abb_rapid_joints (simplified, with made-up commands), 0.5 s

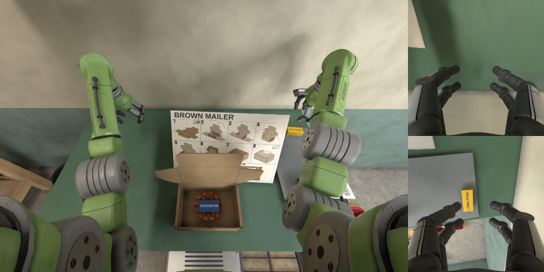R joints 25 36 56 15 44 -125 24, 623 -448 141, 9 -4 -99, 99 -8 10, 52, tips 18 -34 147, 18 34 147, -18 34 147, -18 -33 147. L joints 14 5 84 30 59 -145 -45, 573 310 168, 14 1 -99, 0 100 0, 60, tips 18 38 147, 18 -38 146, -18 -38 146, -18 37 146. Torso joints 648. Base. Head 0 54. Camera 109 -1 685, 58 0 -81, 0 -100 0
T_ROB_R: MoveAbsJ [24.9,35.8,56.3,14.7,44.2,-125.4,24.0], v10, fine, tool0;
T_ROB_R: g_MoveTo 51.9;
T_ROB_R: Set_thumb [18.2,-33.8,146.5];
T_ROB_R: Set_index [18.4,34.1,146.7];
T_ROB_R: Set_middle [-18.4,33.9,146.8];
T_ROB_R: Set_ring [-18.4,-33.4,146.9];
T_ROB_L: MoveAbsJ [13.9,5.0,84.2,30.2,59.4,-144.8,-45.3], v10, fine, tool0;
T_ROB_L: g_MoveTo 59.5;
T_ROB_L: Set_thumb [18.2,37.9,146.7];
T_ROB_L: Set_index [18.4,-37.6,146.3];
T_ROB_L: Set_middle [-18.4,-37.8,146.2];
T_ROB_L: Set_ring [-18.4,37.4,146.5];
Set_torso [648.4];
Set_base [0.0,0.0,0.0];
Set_head [-0.1,54.3];

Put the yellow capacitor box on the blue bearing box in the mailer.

T_ROB_R: MoveAbsJ [26.3,37.3,50.6,12.9,43.2,-123.6,22.1], v100, fine, tool0;
T_ROB_R: Set_thumb [18.2,-34.0,146.6];
T_ROB_R: Set_index [18.4,34.0,146.3];
T_ROB_R: Set_middle [-18.4,34.2,146.8];
T_ROB_R: Set_ring [-18.4,-33.8,147.2];
T_ROB_L: g_MoveTo 59.9;
T_ROB_L: Set_thumb [18.2,37.7,146.8];
T_ROB_L: Set_index [18.4,-37.9,146.4];
T_ROB_L: Set_middle [-18.4,-38.1,146.2];
T_ROB_L: Set_ring [-18.4,37.6,146.5];
Set_base [0.1,0.0,0.0];
